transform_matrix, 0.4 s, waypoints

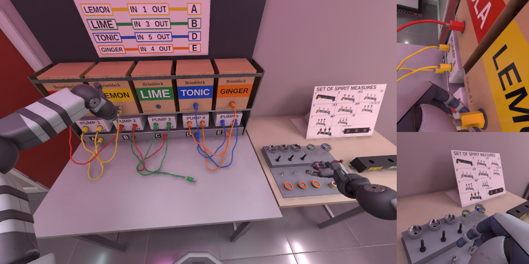R 407 -406 190, 53 37 -77, 57 -82 0, 17, tips 13 18 104, 13 60 106, 5 36 62, -8 34 55. L 681 370 241, 88 -20 -43, 11 -79 60, 8, tips 12 -26 103, 13 -57 105, 5 -36 59, -8 -33 51. Base. Head 0 45. Camera 134 0 649, 71 0 -71, 0 -100 0
right matrix: 0.629 0.571 0.527 0.407 0.435 -0.821 0.370 -0.406 0.644 -0.004 -0.765 0.190; gripper: 0.017; thumb: 0.013 0.018 0.104; index: 0.013 0.060 0.106; middle: 0.005 0.036 0.062; ring: -0.008 0.034 0.055
left matrix: 0.459 0.111 0.882 0.681 0.575 -0.794 -0.199 0.370 0.678 0.598 -0.428 0.241; gripper: 0.008; thumb: 0.012 -0.026 0.103; index: 0.013 -0.057 0.105; middle: 0.005 -0.036 0.059; ring: -0.008 -0.033 0.051
base: 0.000 0.000 0.000
head: 0.001 0.785

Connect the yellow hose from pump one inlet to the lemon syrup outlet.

right matrix: 0.629 0.571 0.527 0.407 0.434 -0.821 0.371 -0.406 0.644 -0.005 -0.765 0.190; index: 0.013 0.060 0.105
left matrix: 0.509 0.101 0.855 0.658 0.553 -0.799 -0.236 0.366 0.659 0.593 -0.463 0.254; gripper: 0.017; thumb: 0.013 -0.018 0.105; index: 0.013 -0.060 0.105; middle: 0.005 -0.036 0.062; ring: -0.008 -0.034 0.058
